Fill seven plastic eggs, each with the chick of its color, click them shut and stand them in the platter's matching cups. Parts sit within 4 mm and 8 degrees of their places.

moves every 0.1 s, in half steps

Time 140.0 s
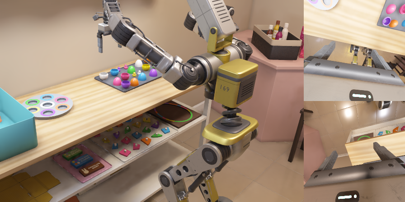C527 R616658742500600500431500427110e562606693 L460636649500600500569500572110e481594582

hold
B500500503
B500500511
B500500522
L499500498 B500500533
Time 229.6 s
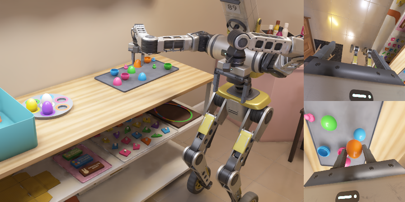C527 R491689743500600499593500463047e507634670 L582635535500600500428500570110e649594556

R519490606
R521498609
R521500609
R520500608
R520502608
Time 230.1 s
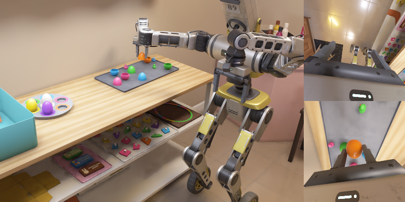C527 R496688769500600499593499463047e503633698 L582635535500600500428500570110e649594556

R520502608
R520504608
R520506608
R518512600
R515516587
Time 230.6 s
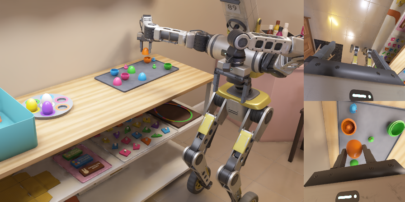C527 R502690800500600499593499463047e509633726 L582635535500600500428500570110e649594556

R509514563
R506510540
R501506518
R500502504
hold
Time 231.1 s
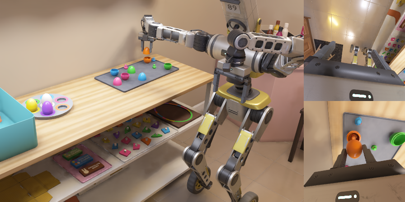C527 R503692807500600499593500463047e515634737 L582635535500600500428500570110e649594556

hold
R506512511502500499500
R509526520
R510538519
R506544511
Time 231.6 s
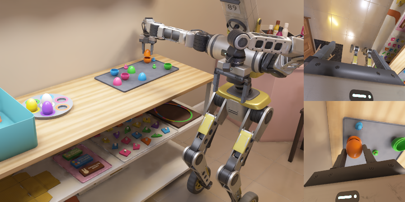C527 R505698810500600500593500463048e517634740 L582635535500600500428500570110e649594556

R503538505
R501526502500500500504
R500516500
R499512498500500500504
R499518498
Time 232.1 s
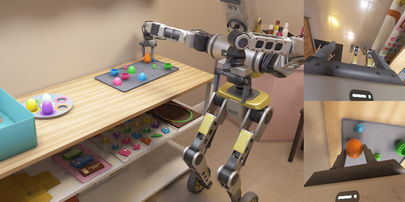C527 R505703811500600500593500463050e519635741 L582635534500600500428500570110e649594556

R497524499
R497528499
R499526498
R499514498
R498494496498500501504
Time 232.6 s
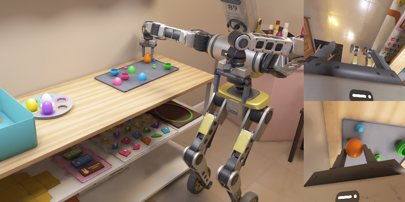C527 R505703811500600500593500463051e519635741 L582636535500600500428500570110e649594556

R493458483
R487420468
R482406450e463496445
R476414438
R473422428
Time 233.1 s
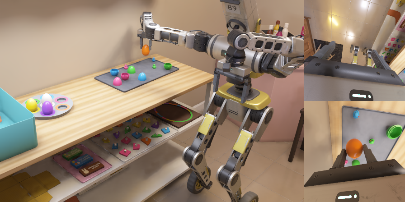C527 R501683799500600501593500464051e511634729 L582635535500600500428500570110e649594556

R471430420
R469448412
R465468405
R462484400e480484404
R464494399
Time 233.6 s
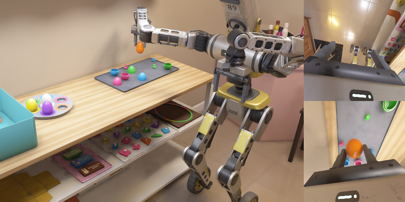C527 R492673775500600501593501464051e503631707 L582635535500600500428500570110e649594556

R463498397
R463502397e500490404
R461500398e508476409
R464498399e512486414
R463498397
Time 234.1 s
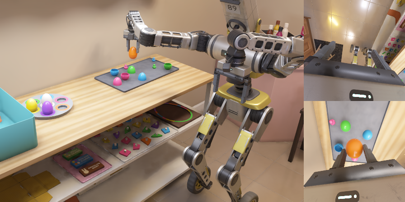C527 R482673747500600501593500464051e504627681 L582635535500600500428500570110e649594556

R461500398
R461500398
R463500397
R463500397
R462498400
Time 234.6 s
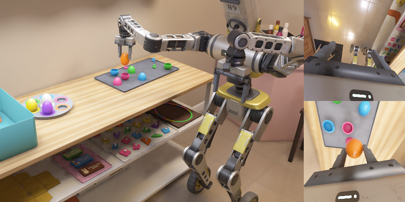C527 R471673720500600501593500464051e511628662 L582635535500600500428500570110e649594556

R462498400
R463498397
R463500397
R463500397
R461500398
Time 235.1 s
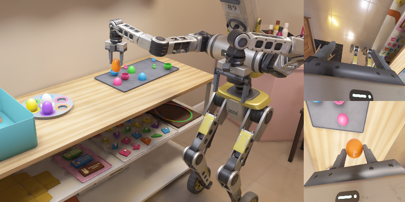C527 R461673692500600501593500464051e518629650 L582635535500600500428500570110e649594556

R461500398
R464502399
R464508399
R462516400
R463522402
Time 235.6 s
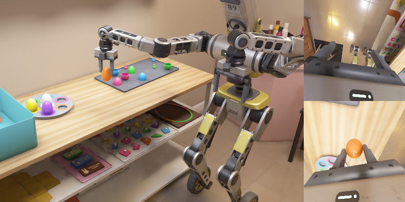C527 R451675665501600501593500464051e520629647 L582635535500600500428500570110e649594556

R466524407
R470524419
R476518443
R484510466
R492504486
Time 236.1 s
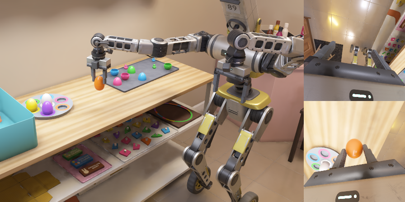C527 R445679648500600500593500464051e517631651 L582635535500600500428500570110e649594556

hold
R500500500
hold
R500500500 B501500500
B507500500
B518500500
B532500500
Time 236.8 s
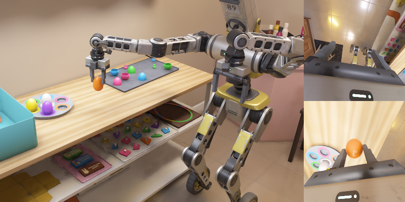C527 R444679647500600500593500464051e515631649 L581635534500600500428500570110e647594553

B544500500
B553500500
B559500500
B563500500
B564500500
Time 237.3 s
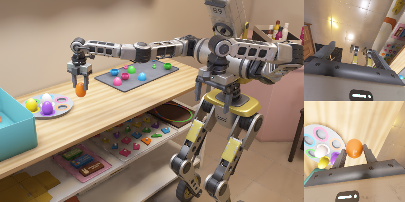C527 R423680625500600500593500464051e495631628 L560635512500600500428500570110e627594533

B562500501
B557500501
B550500500
B540500500
B527500500
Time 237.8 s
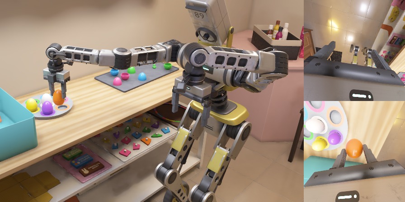C527 R404680605500600500593500464051e475631607 L541636492500600500428500569110e607594512

B514500500
B504500495
B499500481
R499500503 B499500463
L496500502 B500500450
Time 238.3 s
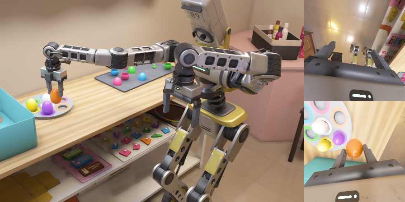C527 R400679612500600500591500459051e472631611 L530635491500600500432500573110e599594508

R499502503 B501500449
B501500458
B500500476
R501498497
R500498496 L504500498
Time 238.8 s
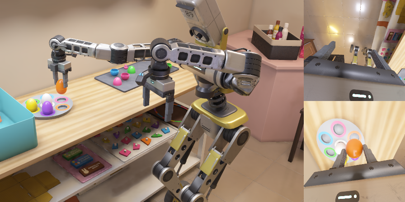C527 R400680635500600500585500448051e471631624 L514635499500600500441500581110e585594507

hold
hold
hold
hold
R500502500
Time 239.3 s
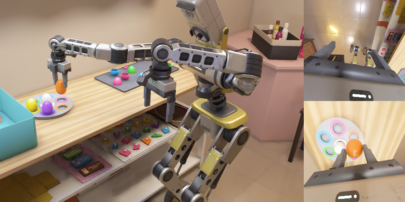C527 R400680633500600500585500448051e471631624 L515635498500600500441500581110e585594507

R500514500
R498530501
R499554503
R497572504
R499576503
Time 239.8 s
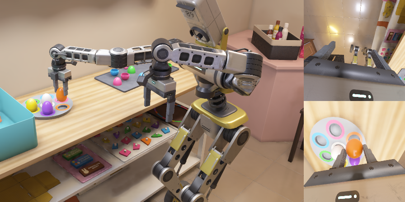C527 R400692634500600500585500448051e471636624 L515635498500600500441500581110e585594507

R498568501
R500550500
R500530500
R500516500
R499508498500500500513
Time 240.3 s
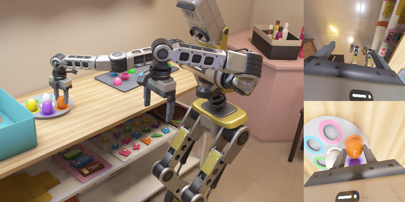C527 R400702634500600500585500448053e471642625 L515635498500600500441500581110e585594507

hold
hold
hold
R500496500
R500484500
R501466502
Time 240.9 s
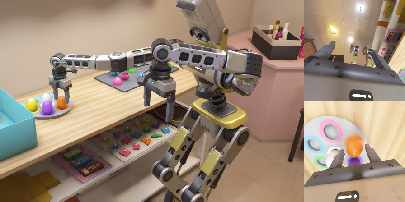C527 R400700634500600500585500448064e471642626 L515635498500600500441500581110e585594507

R504438507500504500500
R510420519500510500500
R520428541500518500500
R530450563500526500500
R539476581500530500500
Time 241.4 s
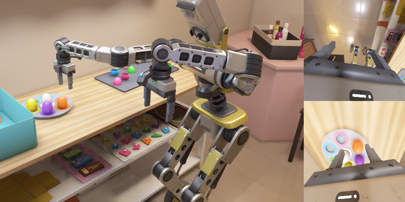C527 R405684645500600500576500435064e473634621 L515635498500600500441500581110e585594507

R545492592500532500468
R547502595499532498500
R546502598499532498500
R547502600502532499500
R546502598502532499500
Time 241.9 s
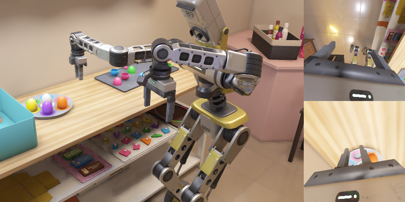C527 R417684671500600500554500416032e472634623 L515635498500600500441500581110e585594507

R546500598502532499500
R548500597500532500500
R548500597500532500500
R546502598499532498500
R546502598499532498500
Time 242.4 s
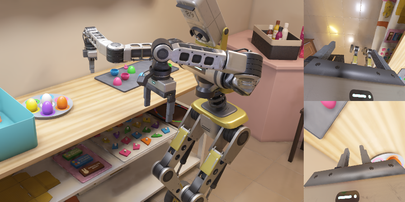C527 R429684694500600499529499404032e467634634 L515635498500600500441500581110e585594507

R546500598502532499500
R547500595502532499500
R547500595500532500500e487504573
R546502598500532500500e492506577
R546502598502532499500
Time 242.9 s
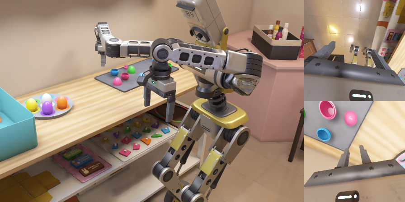C527 R441684720500600499499499400032e464634653 L515635498500600500441500581110e585594507

R546502598500532500500
R545504596500532500500
R547512595500532500500
R547520595500532500500
R544528594501532502500
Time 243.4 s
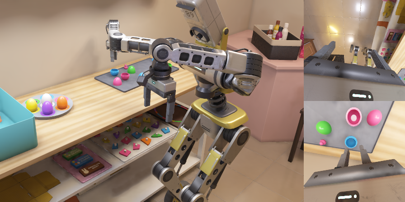C527 R455688749500600498467498406032e466634676 L515635498500600500441500581110e585594507

R543532593503530501500
R544536590502530499500
R544536590500530500500
R542532586500530500500
R537528578500530500500
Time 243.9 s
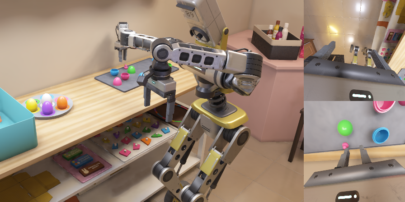C527 R467697773500600498442499419032e478636701 L515635498500600500441500581110e585594507

R526518556502524499500
R515510535503516501500
R506504515
hold
R497500499500500500500
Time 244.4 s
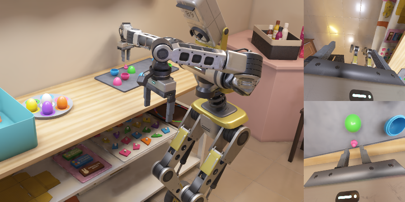C527 R470699779500600499434499425032e486637710 L515635498500600500441500581110e585594507

R497500499
hold
hold
hold
R503510501
R505522502
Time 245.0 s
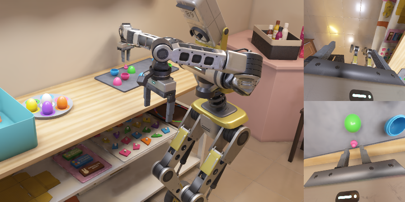C527 R470700779500600499434499425032e486637710 L515635498500600500441500581110e585594507

R505534502
R503540501
R500532500
R498520501503500501500
R500510500
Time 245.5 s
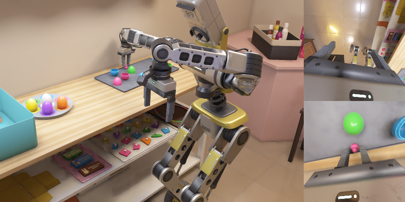C527 R470708780500600500434500425032e487638711 L515635498500600500441500581110e585594507

R500504500500500500500
hold
R500500500500500500481
hold
hold
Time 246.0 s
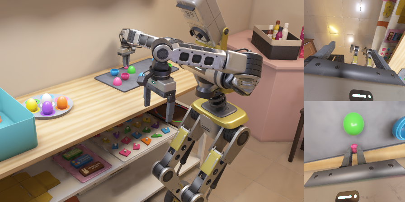C527 R470708779500600500434500425015e487638711 L515635498500600500441500581110e585594507

hold
R500496500
R499482498
R500466491499496498500
R503448471499486498500
R503436451500474500500e442494436
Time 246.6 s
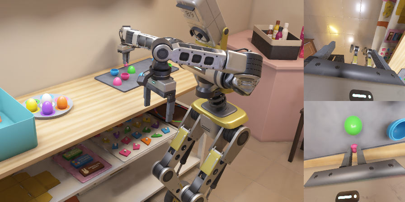C527 R471703778501600500436500423015e483637707 L515635498500600500441500581110e585594507

R502448424501466502500e433498409
R504472402500464500500e436504398
R504490391500462500500
R505500388499462498500
R505504392499462498500
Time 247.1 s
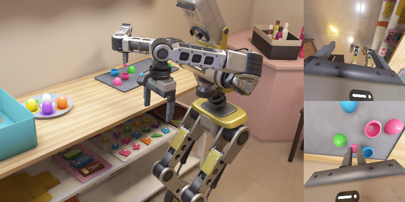C527 R471694752499600501466500406015e467637680 L515635498500600500441500581110e585593507

R507506403499464498500
R507512428497470499500
R505516454496478497500
R503514480
R502506495499496498500
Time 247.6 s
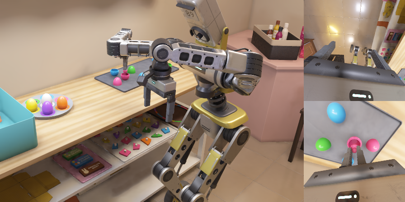C527 R472696736500600500489500401015e464637664 L515635498500600500441500581110e585594507

hold
hold
R500514500
R500528500
R498536501
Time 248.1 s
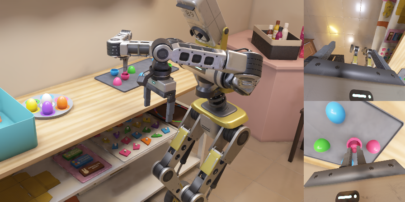C527 R472699736500600500489500401015e464638664 L515635498500600500441500581110e585594507

R498536501
R500530500
R502522499500500500503
hold
hold
